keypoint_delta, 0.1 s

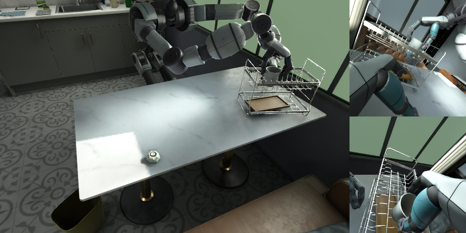R 508 455 953, 1 100 0, 93 -1 -37, 63, tips 21 15 153, 30 97 154, 6 98 154. L 522 577 1156, -87 42 -26, -23 12 97, 119, tips 21 13 152, 30 -127 154, 6 -131 155. Camera 1436, 1 62 78, 100 -1 0

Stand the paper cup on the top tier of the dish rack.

R500500500483500507517500493t500490500i500512500m500511500 L500500500t500501499i500498499m500500500
